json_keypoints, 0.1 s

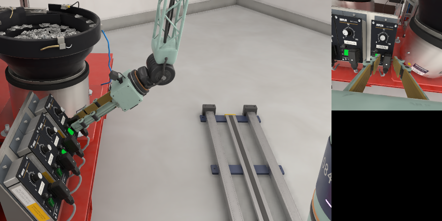R 689 -703 400, 80 0 -60, 0 -100 -1, 52. Base. Camera 478 590 1179, -6 -87 -49, -100 4 4
{"arm": {"points": [593.1, -703.9, 471.1, 689.4, -667.5, 399.8, 689.5, -739.2, 399.4]}, "base": [0.0, 0.0, 0.000]}

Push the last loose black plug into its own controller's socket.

{"arm": {"points": [582.2, -704.4, 479.0, 678.7, -668.0, 407.9, 678.8, -739.6, 407.5]}, "base": [0.0, -0.1, 0.000]}
